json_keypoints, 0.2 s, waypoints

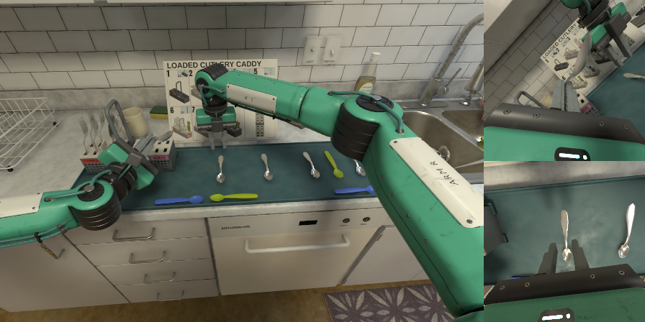R 715 38 1012, 1 0 -100, 11 -99 0, 26. L 613 201 1113, 97 -22 0, -13 -58 -80, 2. Base. Head -3 41. Camera 140 -3 1447, 75 -4 -66, -6 -100 0
{"right": {"points": [713.7, 38.2, 1132.4, 712.8, 61.2, 1012.4, 717.8, 15.2, 1012.4]}, "left": {"points": [496.2, 228.2, 1112.4, 611.7, 194.9, 1103.6, 614.6, 207.7, 1121.4]}, "base": [0.0, 0.0, 0.000], "head": [-0.057, 0.719]}

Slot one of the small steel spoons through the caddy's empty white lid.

{"right": {"points": [711.2, 35.8, 1105.3, 711.1, 58.8, 985.2, 712.0, 12.4, 985.3]}, "left": {"points": [501.4, 269.1, 1120.8, 618.9, 245.6, 1109.3, 621.5, 260.6, 1122.2]}, "base": [-0.1, 0.0, 0.000]}
